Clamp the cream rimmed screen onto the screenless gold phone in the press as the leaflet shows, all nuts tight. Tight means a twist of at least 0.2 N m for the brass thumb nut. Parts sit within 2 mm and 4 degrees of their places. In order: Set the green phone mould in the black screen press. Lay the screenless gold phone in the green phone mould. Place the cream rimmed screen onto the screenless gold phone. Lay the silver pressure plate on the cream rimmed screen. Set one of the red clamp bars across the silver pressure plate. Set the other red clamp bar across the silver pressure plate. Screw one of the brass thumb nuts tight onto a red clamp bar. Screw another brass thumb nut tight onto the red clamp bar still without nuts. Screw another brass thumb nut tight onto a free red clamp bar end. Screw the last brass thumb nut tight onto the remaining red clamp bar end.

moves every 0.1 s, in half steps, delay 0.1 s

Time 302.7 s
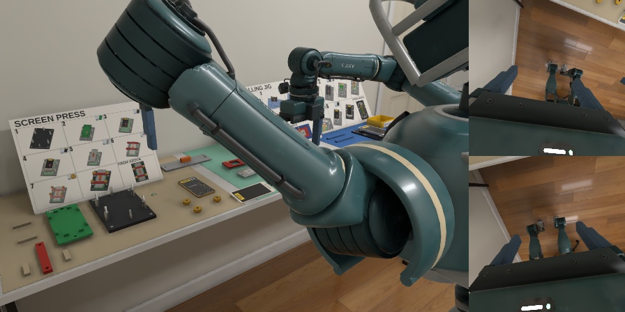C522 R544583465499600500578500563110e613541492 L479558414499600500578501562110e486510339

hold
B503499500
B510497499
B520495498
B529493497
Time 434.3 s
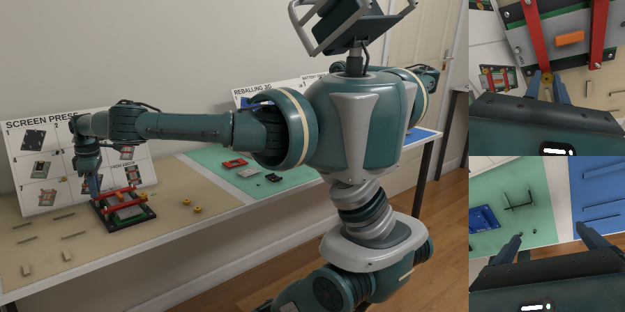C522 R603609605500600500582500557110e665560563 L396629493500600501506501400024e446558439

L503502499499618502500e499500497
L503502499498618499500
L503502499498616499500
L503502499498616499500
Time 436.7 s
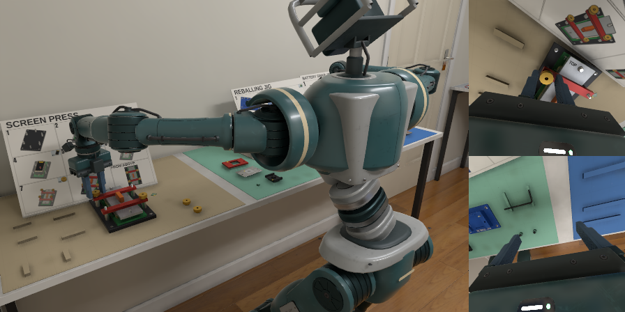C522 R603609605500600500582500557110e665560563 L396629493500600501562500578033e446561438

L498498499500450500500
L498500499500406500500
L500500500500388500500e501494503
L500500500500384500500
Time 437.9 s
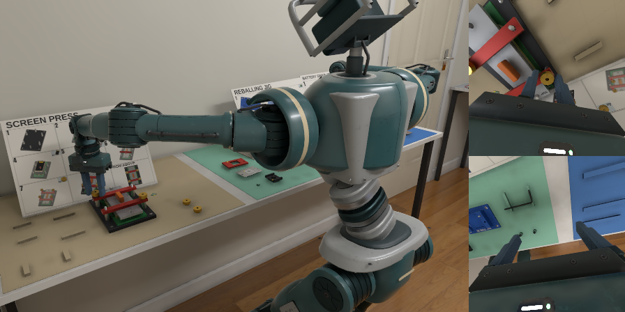C522 R603609605500600500582500557110e665560563 L396629493500600500400500507033e446559439

L500500500500382500500
L500500500500382500500
L500500500500384500500e502490501
L500498500500384500500
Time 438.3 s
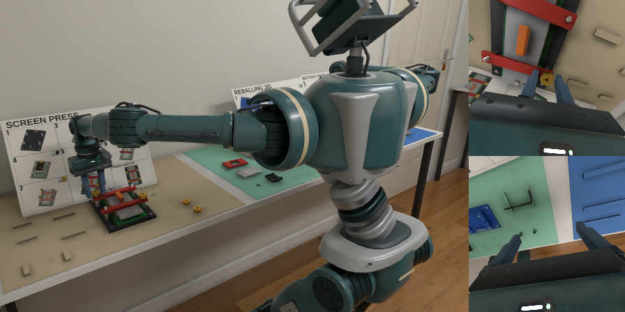C522 R603609605500600500582500557110e665560563 L396629493500600500432500426033e446559439

L500498500500384500500
L500500500500384500500
L500500500500382500500
L500500500500386500500
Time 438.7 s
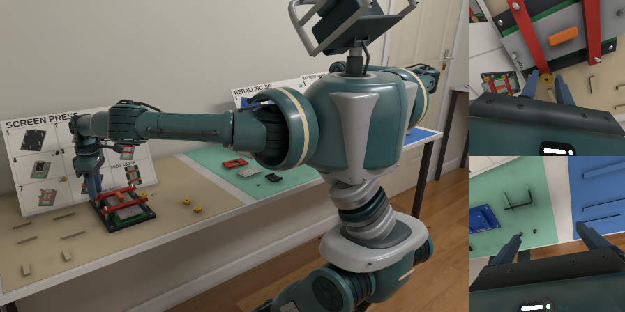C522 R603609605500600500582500557110e665560563 L396629493500600501515501401033e446558439

L500500500500406500500
L500500500500434500487
L500500500498466499500
hold
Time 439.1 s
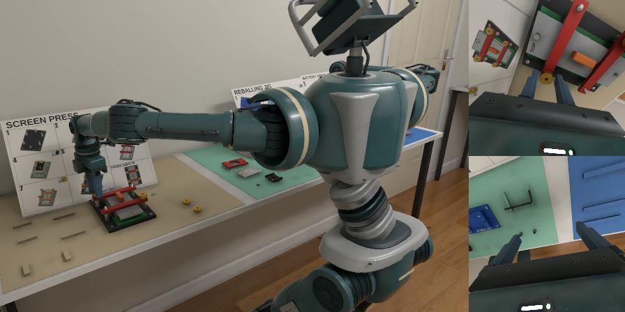C522 R603609605500600500582500557110e665560563 L396629493500600501575501434033e446557439

hold
L501502498500508500500
L501502498500548500494
L501502498500590500500e501498498
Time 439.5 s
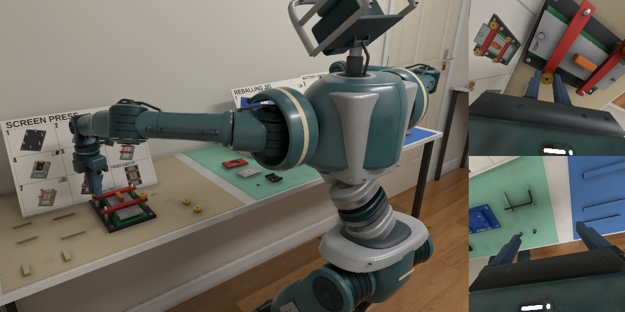C522 R603609605500600500582500557110e665560563 L396629493500600500577500436024e446557440

L501502498500608500500
L501502498500612500500
L501502498500614500500
L501502498500614500500
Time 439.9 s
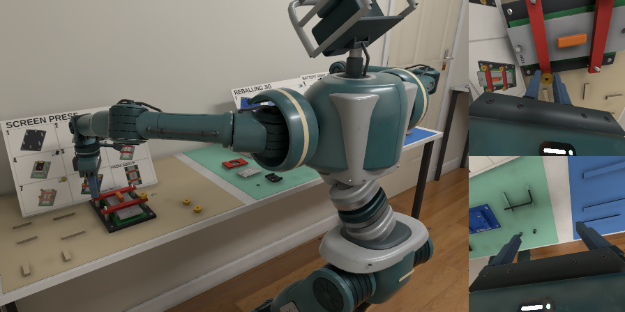C522 R603609605500600500582500557110e665560563 L396629493500600501512501401024e446558440

L501502498500614500500
L501502498500612500500
L501502498500612500500e501498498
L501500498500612500500
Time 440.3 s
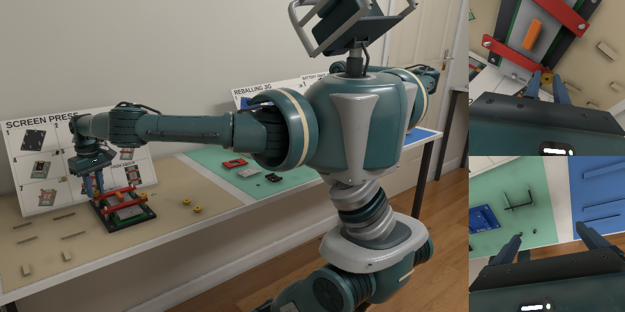C522 R603609605500600500582500557110e665560563 L396629493500600501433500426024e446559439

L501500498500614500500
L501500498500614500500
L501500498500612500500
L501500498500612500500
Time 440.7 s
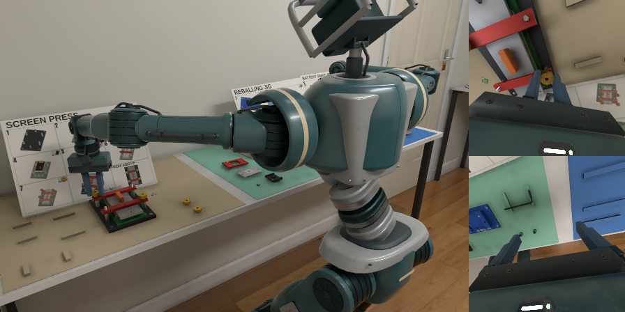C522 R603609605500600500582500557110e665560563 L396629493500600501400500502024e446559439

L503500499500614500500
L503500499500614500500e500498500
L503500499500612500500
L503500499500612500500
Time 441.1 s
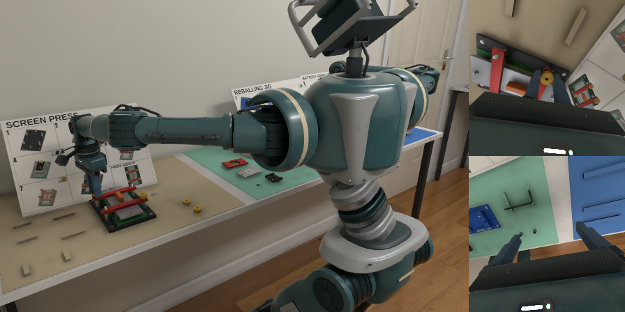C522 R603609605500600500582500557110e665560563 L396629493500600501436500577024e446560439

L503500499500614500500
L503500499500614500500
L503500499500612500500
L503500499500606500500
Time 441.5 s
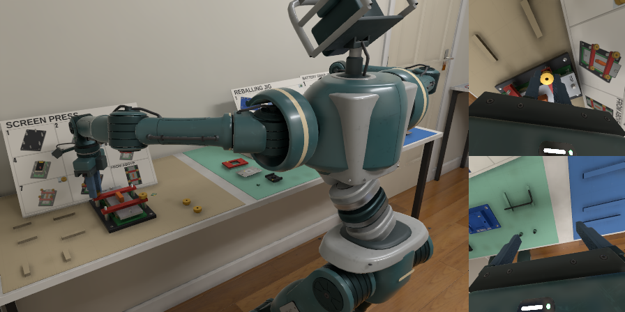C522 R603609605500600500582500557110e665560563 L396629493500600500516500599024e446561439

L503500499500566500500e501494503
L503500499500522500500
hold
hold
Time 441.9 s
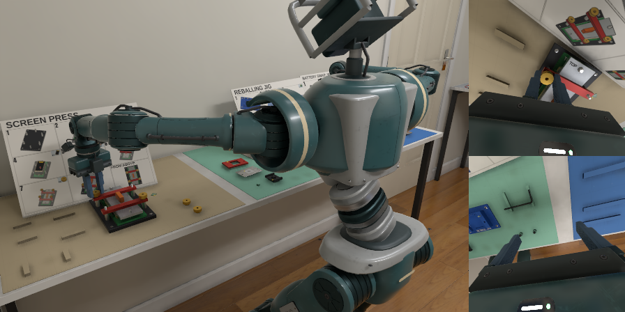C522 R603609605500600500582500557110e665561563 L396629493499600501562500578024e446560439

L503500499498500499510
L503500499498500499509
hold
hold
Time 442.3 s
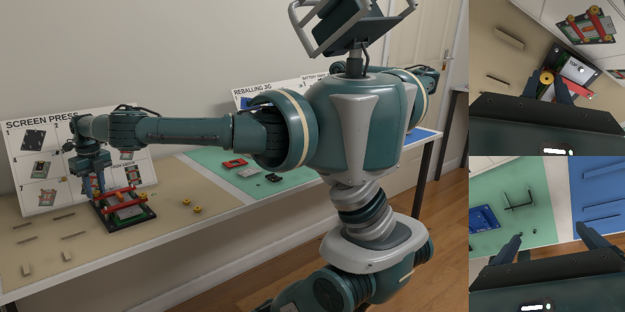C522 R603609605500600500582500557110e665560563 L396629493500600500562500578034e446560439

L498500499501492498500
L498500499500450500500
L500500500500406500500
L501500503500386500500
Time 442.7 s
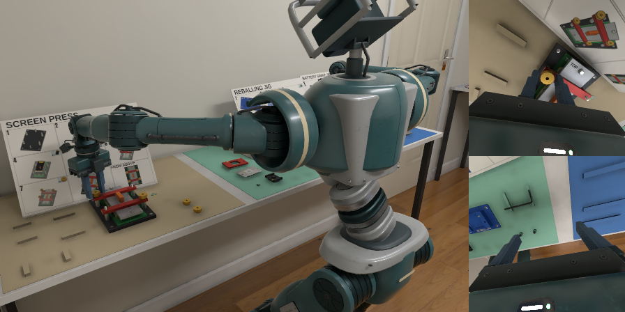C522 R603609605500600500582500557110e665560563 L396629493500600500549500587033e446560439

L500500500500382500500
L500500500500382500500
L500500500500382500500
L500500500500382500500
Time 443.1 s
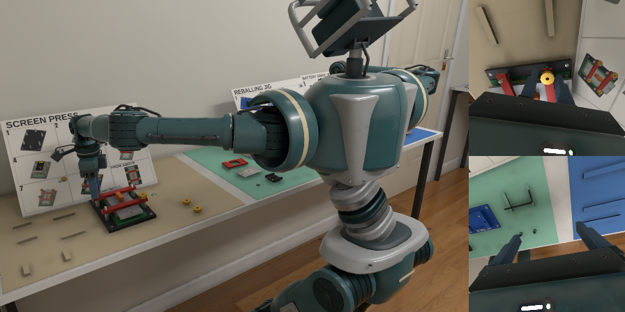C522 R603609605500600500582500557110e665560563 L396629493500600500463500593033e446561439

L500500500500384500500e502488501
L500500500500384500500
L499498502500384500500
L500500500500384500500
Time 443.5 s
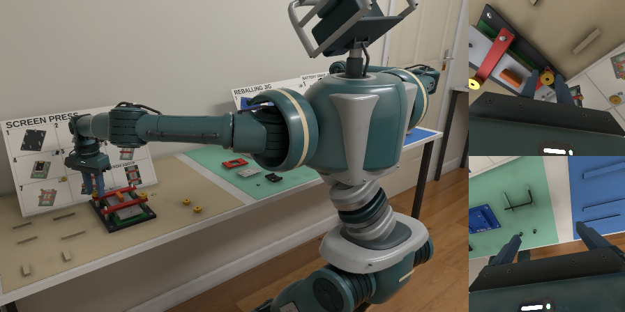C522 R603609605500600500582500557110e665560563 L396629493500600501404500529033e446559439

L500500500499382502500
L500500500499382502500
L500500500500382500500
L500500500500382500500
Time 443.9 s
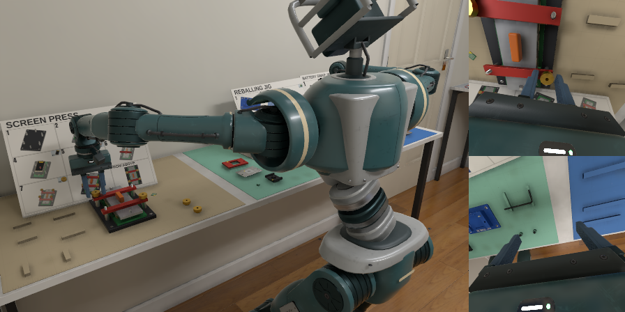C522 R603609605500600500582500557110e665560563 L396629493500600500417500444033e446559439

L500500500500382500500
L500500500500382500500e502492501
L500500500500384500500
L500500500500382500500
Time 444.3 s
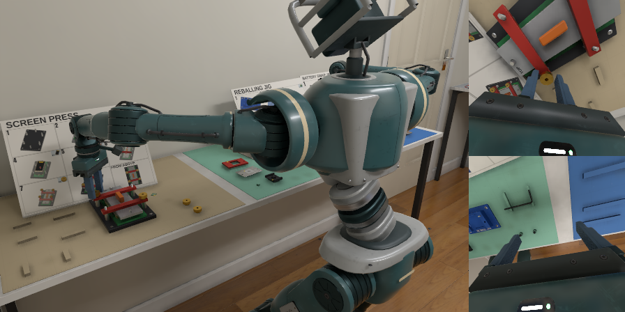C522 R603609605500600500582500557110e665560563 L396629493500600500493500400033e446558439

L500500500500388500500
L498500499500408500500
L500500500500434500487
L500500500500464500500
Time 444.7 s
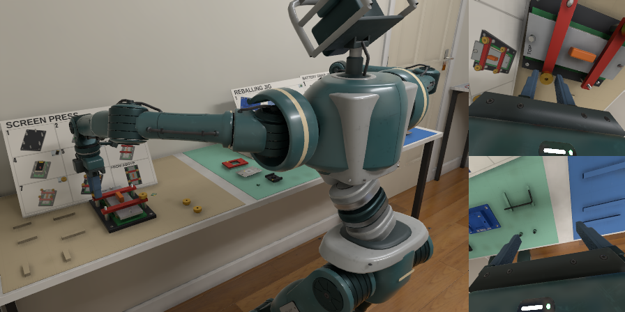C522 R603609605500600500582500557110e665560563 L396629493500600500568500426033e446558440

hold
hold
L501500498500508500500
L501500498500548500494e500496500
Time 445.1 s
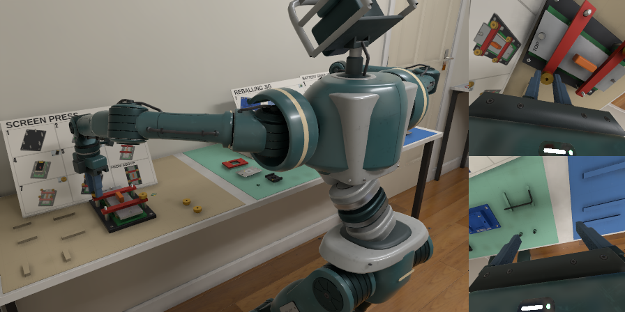C522 R603609605500600500582500557110e665560563 L396629493500600501578500438024e446558440

L501500498500590500500
L501500498500610500500
L501500498500612500500
L501500498500612500500
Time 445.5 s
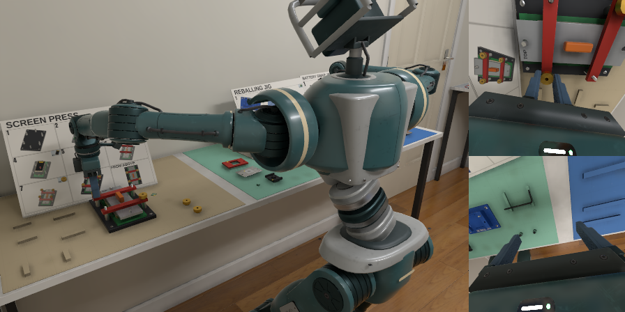C522 R603609605500600500582500557110e665560563 L396629493500600501533501405024e446558440

L501500498500612500500
L501500498500614500500
L500500500500612500500e502496501
L500500500500612500500
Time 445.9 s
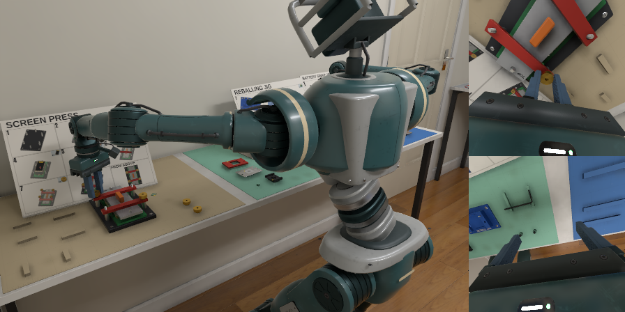C522 R603609605500600500582500557110e665560563 L396629493500600501450501413024e446559439

L500500500500612500500
L500500500500612500500
L500500500500612500500
L500500500500612500500
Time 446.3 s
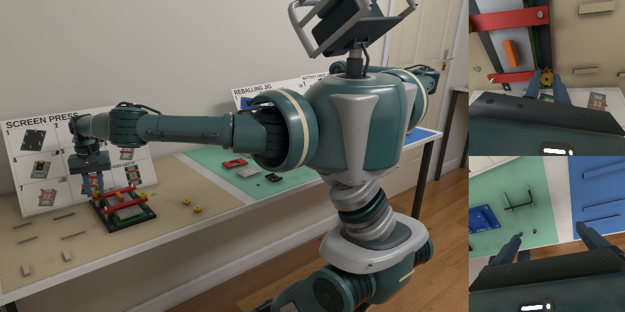C522 R603609605500600500582500557110e665560563 L396629493500600500402500481024e446559439

L502500501500612500500
L503500499500612500500
L503500499500610500500e501494498
L503500499500612500500
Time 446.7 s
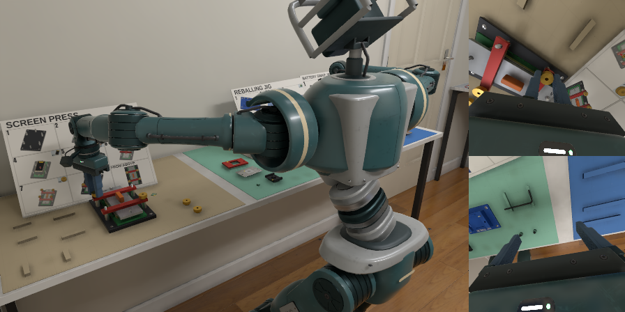C522 R603609605500600500582500557110e665560563 L396629493500600500422500562024e446561439

L502500501500612500500
L503500499500612500500
L503498499500612500500
L503498499500612500500
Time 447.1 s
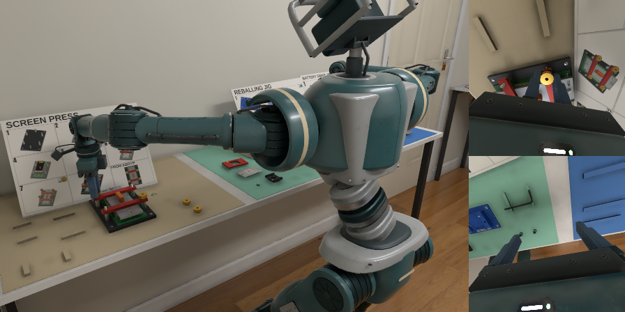C522 R603609605500600500582500557110e665560563 L396629493500600500495500600024e446560439

L503498499500604500500
L503498499500566500500
hold
hold
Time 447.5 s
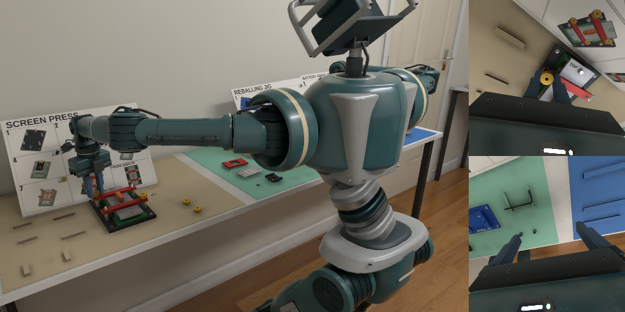C522 R603609605500600500582500557110e665560563 L396629493499600501561500579024e446561438

hold
L503498499499500497510
L503498499499500497509
hold
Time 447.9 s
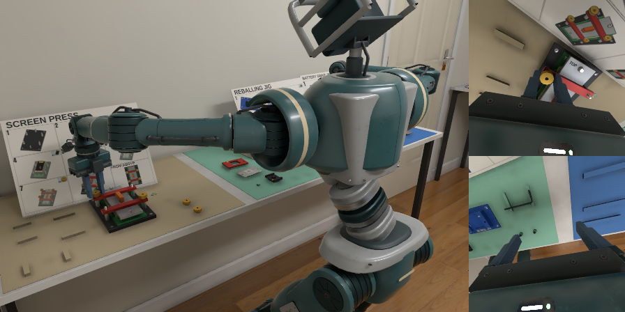C522 R603609605500600500582500557110e665560563 L396629493500600500563499578032e446561439

hold
L500502500500472500500
L500500500499424502500
L500500500499394502500e502490501
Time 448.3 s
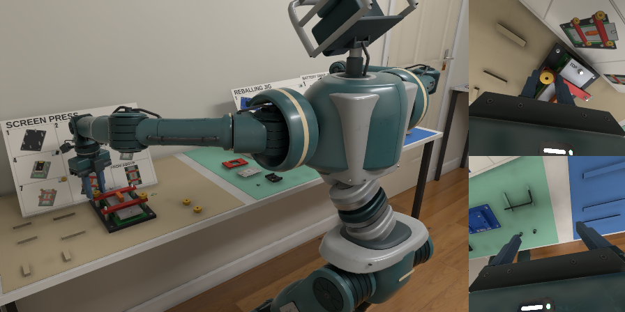C522 R603609605500600500582500557110e665560563 L396629493500600500548500587033e446561439

L498500499500384500500
L500500500500382500500
L500500500500384500500
L500500500502382501500
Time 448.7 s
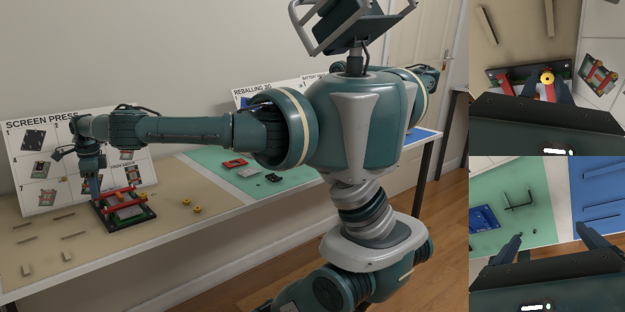C522 R603609605500600500582500557110e665560563 L396629493500600500463500593033e446560439

L500500500502384501500
L500500500500382500500
L500500500500382500500e500492504
L500500500500382500500
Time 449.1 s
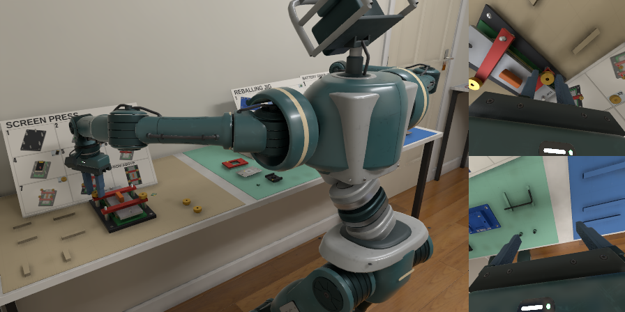C522 R603609605500600500582500557110e665560563 L396629493500600500404500529033e446560439

L500498500500384500500
L500500500500384500500
L500500500500384500500
L500500500500382500500
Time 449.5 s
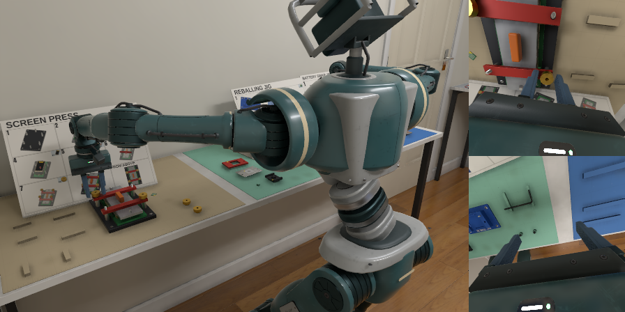C522 R603609605500600500582500557110e665560563 L396629493500600500417500444033e446559439

L500500500500382500500e501492503
L500500500500384500500
L500498500500384500500
L500500500500384500500
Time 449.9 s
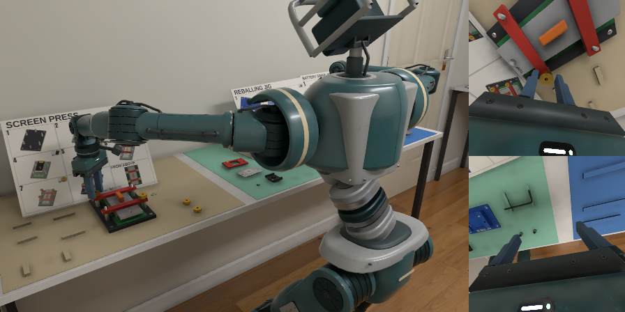C522 R603609605500600500582500557110e665560563 L396629493500600500492500400033e446558439

L500500500500382500500
L500500500500396500500
L500500500500420500500e500492504
L500500500500450500487
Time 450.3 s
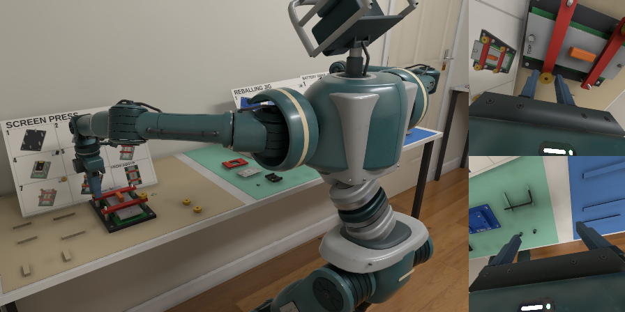C522 R603609605500600500582500557110e665560563 L396629493500600501568500426033e446558439

L499498502500480500500
L500500500
hold
L501500498500526500500
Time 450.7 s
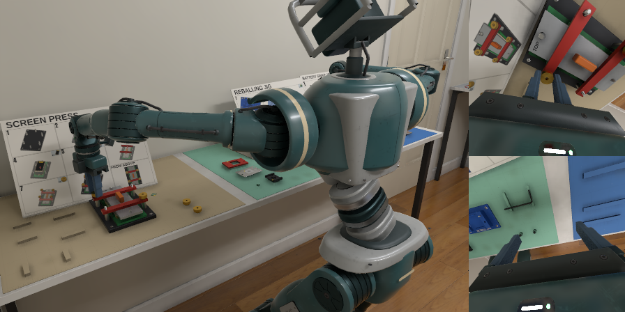C522 R603609605500600500582500557110e665560563 L396629493500600501578501438025e446557440

L501500498500570500494
L501500498500602500500
L501500498500612500500
L501500498500612500500
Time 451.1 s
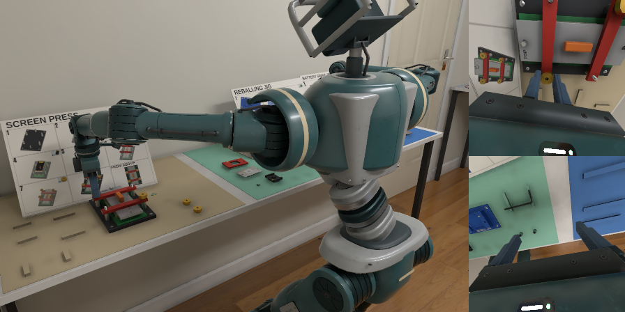C522 R603609605500600500582500557110e665560563 L396629493500600501533501405024e446558440

L501500498500612500500
L501500498500612500500
L501500498500612500500e499498502
L501500498500612500500
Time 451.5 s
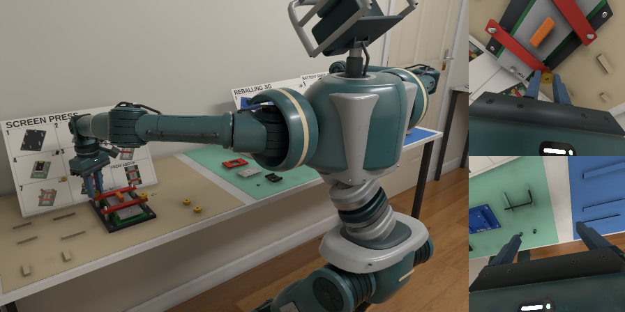C522 R603609605500600500582500557110e665560563 L396629493500600501450501413024e446559439

L501500498500612500500
L501500498500612500500
L501500498500614500500
L501500498500614500500
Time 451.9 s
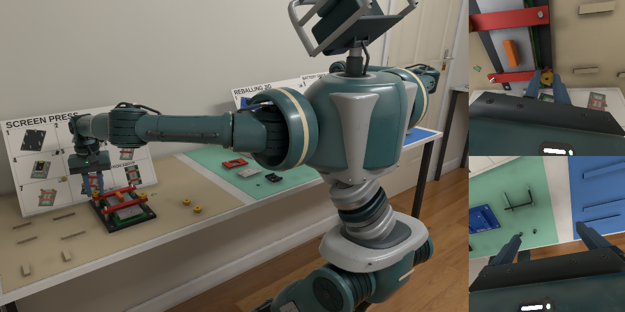C522 R603609605500600500582500557110e665560563 L396629493500600500402500481024e446559439

L503500499500612500500
L503500499500612500500e501498498
L503500499500612500500
L503500499500612500500
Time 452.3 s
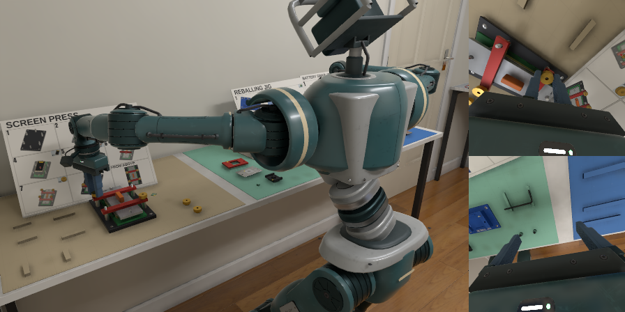C522 R603609605500600500582500557110e665560563 L396629493500600500421500562024e446560439

L503500499500612500500
L503500499500614500500
L503500499500614500500
L503500499500612500500
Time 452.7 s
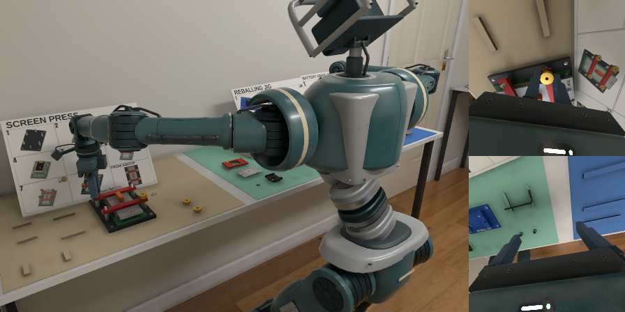C522 R603609605500600500582500557110e665560563 L396629493500600500496500600024e446561439

L503500499501612498500e502498501
L503500499501586498500
L503500499500540500500
hold
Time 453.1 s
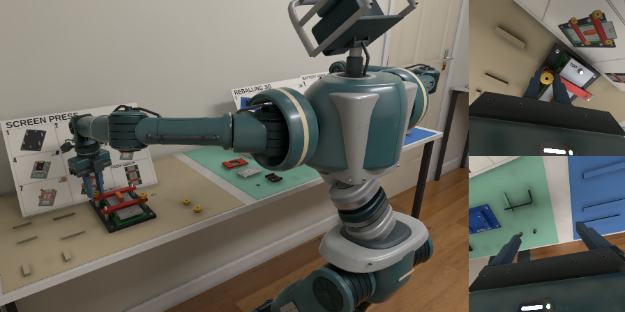C522 R603609605500600500582500557110e665560563 L396629493500600501561500579024e446561439

hold
L503500499498500499510
L503500499498500499509
L500500500500500500500
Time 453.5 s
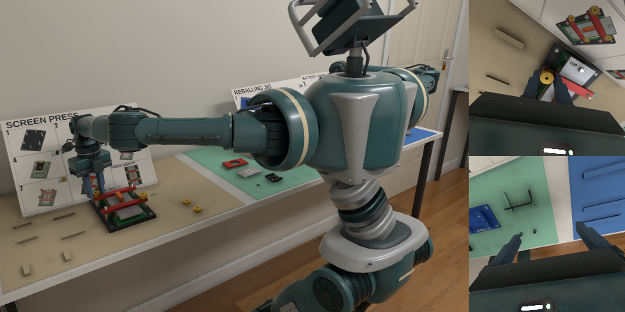C522 R603609605500600500582500557110e665560563 L396629493500600500562500578033e446561439

hold
L500500500500492500500
L500498500500450500500
L500498500500406500500
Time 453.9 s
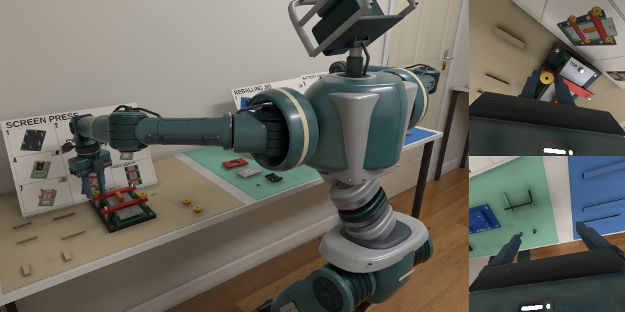C522 R603609605500600500582500557110e665560563 L396629493500600500556500583033e446561439

L500500500500388500500
L500500500500382500500
L500500500500382500500e502494501
L500500500500382500500
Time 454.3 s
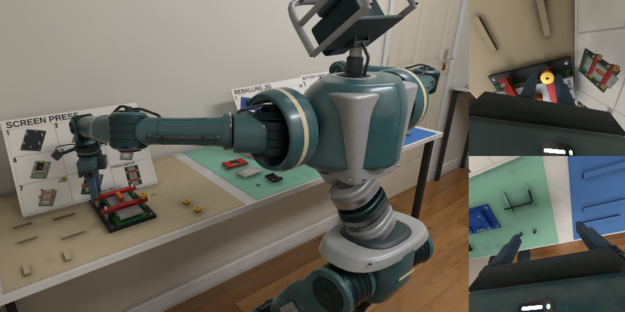C522 R603609605500600500582500557110e665560563 L396629493500600500474500597033e446561439

L500500500500384500500
L500500500500384500500
L500500500500384500500
L500500500500382500500e502490501
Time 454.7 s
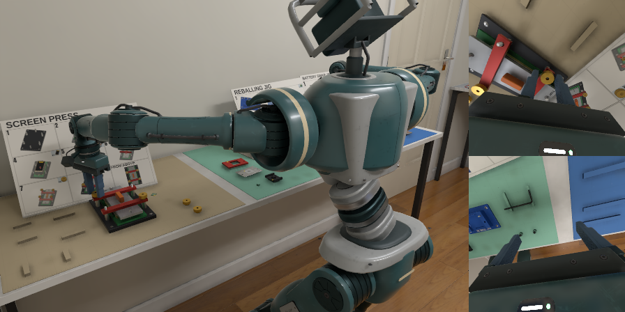C522 R603609605500600500582500557110e665560563 L396629493500600500408500540033e446560439

L500500500500382500500
L499500502502384501500
L500502500500384500500
L500500500500382500500
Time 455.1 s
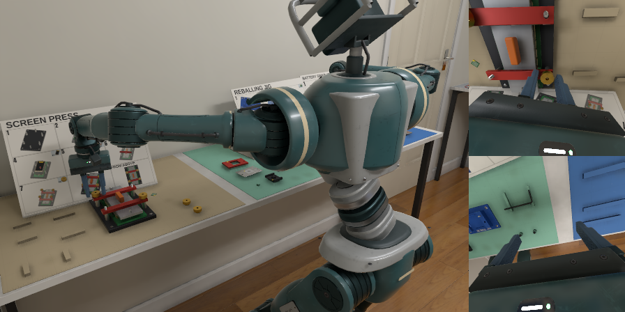C522 R603609605500600500582500557110e665560563 L396629493500600501411500454033e446559439

L500500500500382500500
L500498500500382500500
L500500500500384500500e500490504
L500500500498384499500
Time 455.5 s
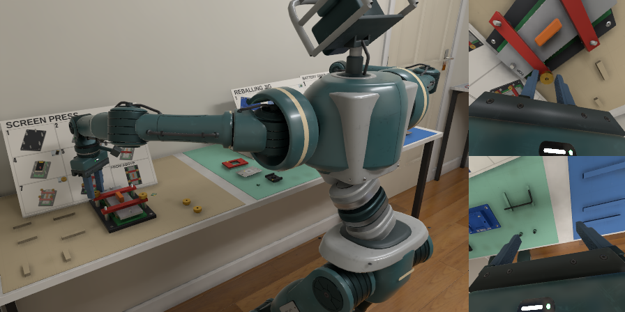C522 R603609605500600500582500557110e665560563 L396629493500600501482501402033e446559439

L500498500500384500500
L500500500500384500500
L499500497500382500500
L500500500500382500500
